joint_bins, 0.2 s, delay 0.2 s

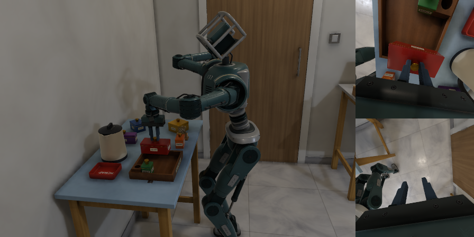R joints 101 37 77 115 79 91 43, 20 -582 190, 0 0 -100, -29 -96 0, 37. L joints 99 53 -101 112 -87 84 -45, 426 223 127, 0 -1 -100, 98 -22 0, 21. Torso joints 402. Base. Camera 287 1563 745, 1 -93 -36, -100 1 -6

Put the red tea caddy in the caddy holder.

128 128 128 128 128 128 128 87 128 128 128 128 128 128 128 0 128 128 128 128
